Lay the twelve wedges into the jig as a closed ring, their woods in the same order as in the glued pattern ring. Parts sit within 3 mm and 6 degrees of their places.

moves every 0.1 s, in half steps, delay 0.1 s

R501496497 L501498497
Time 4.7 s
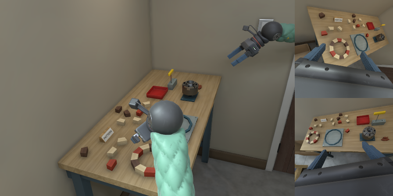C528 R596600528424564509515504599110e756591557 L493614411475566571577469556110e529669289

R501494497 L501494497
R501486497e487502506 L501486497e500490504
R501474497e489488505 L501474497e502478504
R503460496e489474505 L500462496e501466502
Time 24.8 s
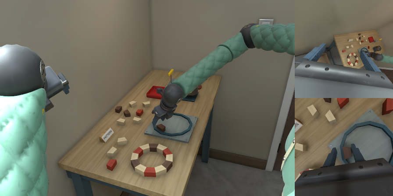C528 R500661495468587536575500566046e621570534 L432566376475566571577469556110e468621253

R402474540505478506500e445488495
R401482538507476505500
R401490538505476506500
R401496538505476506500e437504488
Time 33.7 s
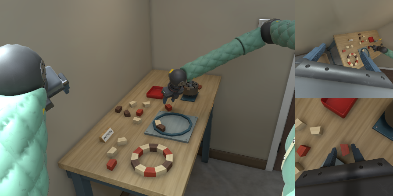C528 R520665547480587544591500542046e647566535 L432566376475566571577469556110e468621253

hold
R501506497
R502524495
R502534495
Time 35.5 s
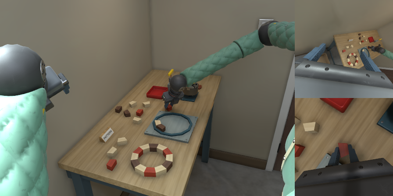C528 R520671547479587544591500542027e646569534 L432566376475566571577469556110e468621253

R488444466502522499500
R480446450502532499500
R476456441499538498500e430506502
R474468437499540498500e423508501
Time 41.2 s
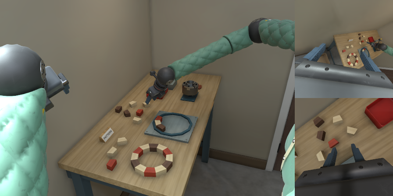C528 R494657539458583536565500576046e635565535 L432566376475566571577469556110e468621253

R488496526501458502500e496486502
R490498525501458502500e498492501
R492500524502458504500e494494501
R492500524502460504500
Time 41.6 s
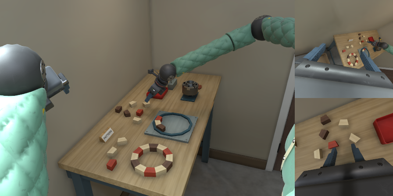C528 R491658545448583522540500592046e637562536 L432566376475566571577469556110e468621253

R492500524501460502500
R491502522501458502500
R489502523502458504500
R491504522502458504500
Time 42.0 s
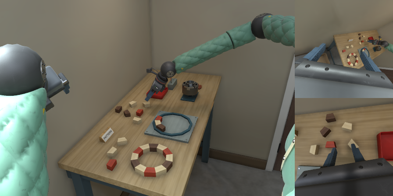C528 R489659550442581507512500599046e636560536 L432566376475566571577469556110e468621253

R493506523499460503500
R495508522499460503500
R495512518501464502500
R495516513501470502500
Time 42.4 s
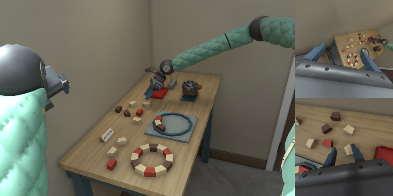C528 R488661556441580490484500599046e633566535 L432566376475566571577469556110e468621253

R496516506501480502500
R500514504501488502500
R502506499
R501498497500498500500
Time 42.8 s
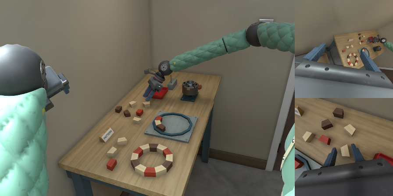C528 R487665558442580483471500596046e631570534 L432566376475566571577469556110e468621253

hold
hold
hold
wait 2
R500496496
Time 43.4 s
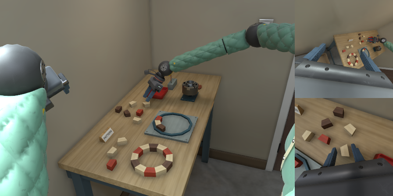C528 R487665558442580482471500596046e631570534 L432566376475566571577469556110e468621253

hold
hold
hold
R503512496
R505530496
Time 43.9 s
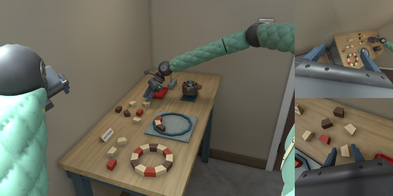C528 R487666558442580482471500596046e631571534 L432566376475566571577469556110e468621253

R505536496
R503528496500500500460
R503514496500500500460
R503504496500500500460
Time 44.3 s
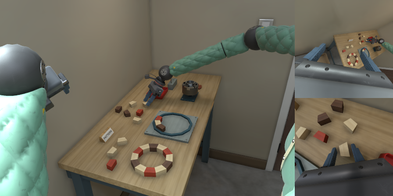C528 R487673557443580482471500596032e630574534 L432566376475566571577469556110e468621253

R501496497500500500468
hold
hold
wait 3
R501486497
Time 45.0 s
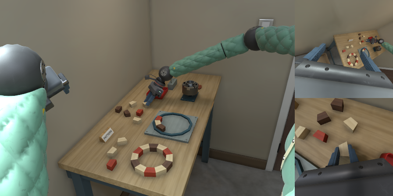C528 R487673557443580482471501596027e630574534 L432566376475566571577469556110e468621253

R502474495
R511456481503496501500e506480504
R523444460501490502500e516476506
R535440439500484500500
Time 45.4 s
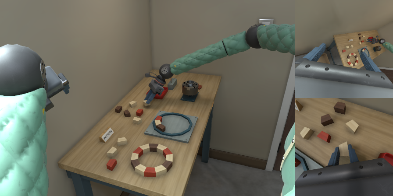C528 R489666554442580481468499595027e634569535 L432566376475566571577469556110e468621253

R546450420499480498500
R551462407500476500500
R553474406500476500500
R554484403498474501500
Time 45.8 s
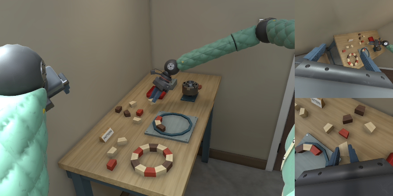C528 R499658537446580473454499589027e645565535 L432566376475566571577469556110e468621253

R554492403497474499500e528496498
R549506412499476498500e519502498
R541516427500480500500e508504498
R528524451500488500500
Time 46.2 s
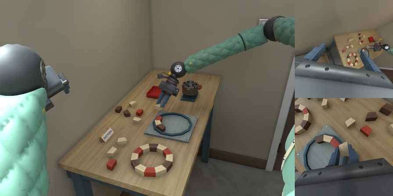C528 R509659520452580464440500580027e652564534 L432566376475566571577469556110e468621253

R513520476500494500500
R505510491
hold
hold
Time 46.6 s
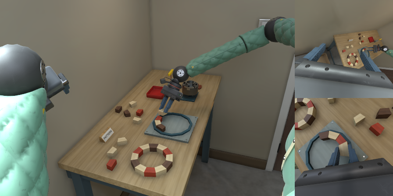C528 R511662517453580463438500579027e652565534 L432566376475566571577469556110e468621253

R501496497
R501498497
R501508497
R499518498
R498524496
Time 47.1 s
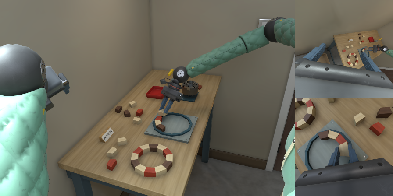C528 R511664517453580463438500579027e652566534 L432566376475566571577469556110e468621253

R496526497
R496522497
R497512499500500500519
R499504498
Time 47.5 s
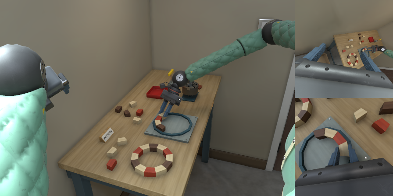C528 R510670517453580463438500579027e650568534 L432566376475566571577469556110e468621253

hold
hold
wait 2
R501486497
R499472498
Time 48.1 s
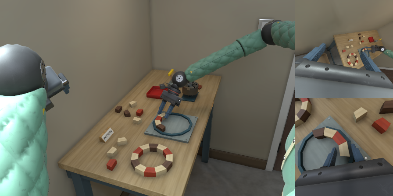C528 R510670517453580463438500579046e650568534 L432566376475566571577469556110e468621253

R487454511
R471446527502496499500
R446450550503494496500
R428464568503490496500e410506506
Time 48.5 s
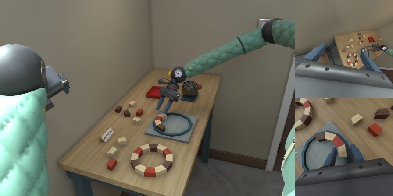C528 R506661521453580462437500578046e646566535 L432566376475566571577469556110e468621253

R416476575503490496500e397508503
R417484577503490496500
R416490580505490496500
R422496577505490497500
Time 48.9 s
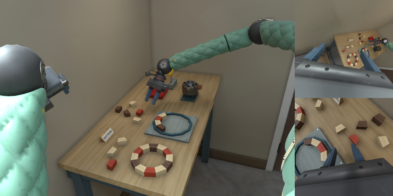C528 R489657537459582460431501573046e626569535 L432567376475566571577469556110e468621253

R418500579505490497500
R421510576505492497500
R429520565505492497500
R444528554504494498500
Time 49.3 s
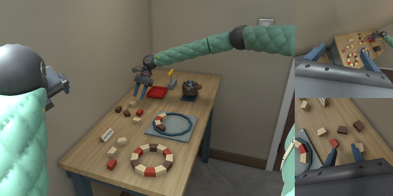C528 R472659554463584459426500568046e602574530 L432566376475566571577469556110e468621253

R467528533504496498500
R485522516e434520474
R500512504
hold
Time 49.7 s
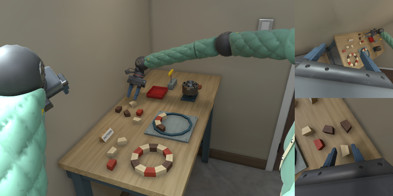C528 R465665560465585459425501566046e593577527 L432567376475566571577469556110e468621253

R504498498
hold
R501500497
R504516498
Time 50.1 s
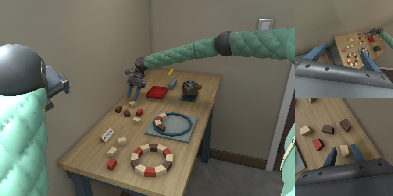C528 R465665560465585460425500566046e592577526 L432566376475566571577469556110e468621253

R505532497
R505536497
R504526498500500500460
R503514496500500500460
